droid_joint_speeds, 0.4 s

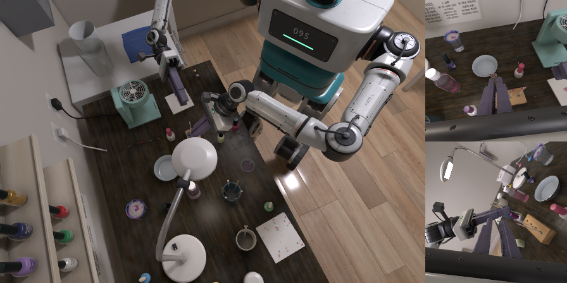R joints 61 92 -90 113 4 38 -44, 433 -240 202, 47 86 -21, 14 -31 -94, 18. L joints 83 5 -94 97 -135 66 69, 504 -151 149, 54 -39 -75, -55 -83 4, 4. Torso joints 326. Base. Camera 755 174 994, -30 -27 -91, -61 79 -4

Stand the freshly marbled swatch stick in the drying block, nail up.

[0.00, 0.00, 0.00, 0.00, 0.00, 0.00, 0.00, 0.86, -0.13, -0.05, -0.13, -0.07, -0.07, -0.03, -0.06, 1.00, 0.000, 0.000, 0.000, 0.000]
